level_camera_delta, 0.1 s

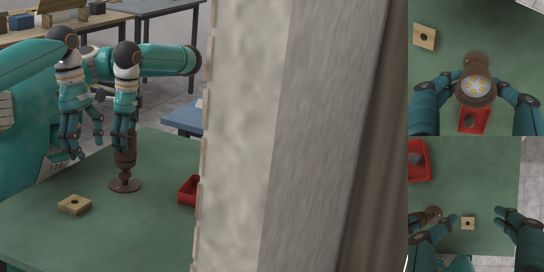R -224 508 1115, 24 97 -9, -40 2 -92, 66, tips 0 -42 145, 12 41 146, -12 41 147. L -165 583 1323, 0 100 0, 21 0 98, 49, tips 0 34 145, 12 -32 147, -12 -32 147. Camera 1563, 3 38 92, 100 -7 0

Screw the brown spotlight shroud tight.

R500500500500500500501t500500500i500501500m500501500 L499499500500491500501t500502500i500498500m500498500
